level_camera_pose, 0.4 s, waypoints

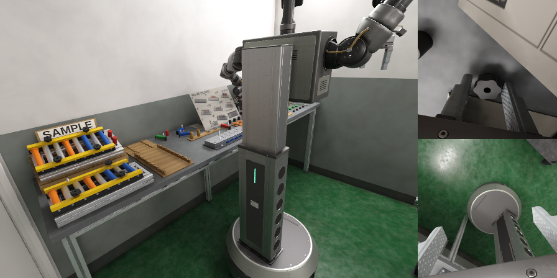R 738 102 1002, 0 100 0, 9 0 -100, 110. L 258 502 1830, 14 98 15, -74 0 67, 39. Base. Camera 525, -3 38 93, 100 7 0
R684525501500600500509500400110 L564626707514598515426500567039 B500500500

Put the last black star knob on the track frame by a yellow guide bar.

R684525500 L564626707514598515426500567000
